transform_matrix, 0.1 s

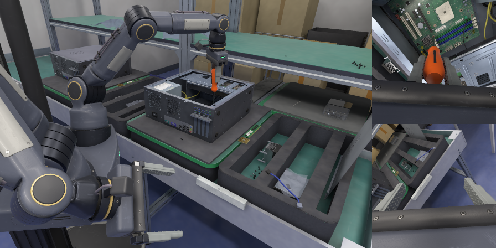R 351 -385 307, 83 32 -47, 5 -87 -50, 110. L 585 273 331, 3 3 -100, -21 98 3, 32. Camera 334 -728 672, 11 87 -49, 99 -12 2
right matrix: 0.560 0.053 0.826 0.351 -0.386 -0.866 0.317 -0.385 0.733 -0.496 -0.465 0.307; gripper: 0.110
left matrix: -0.977 -0.211 0.031 0.585 -0.210 0.977 0.035 0.273 -0.038 0.027 -0.999 0.331; gripper: 0.032

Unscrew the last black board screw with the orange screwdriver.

right matrix: 0.560 0.053 0.827 0.351 -0.386 -0.867 0.317 -0.385 0.733 -0.496 -0.465 0.307
left matrix: -0.964 0.265 0.028 0.586 0.266 0.964 0.029 0.272 -0.020 0.036 -0.999 0.331; gripper: 0.000
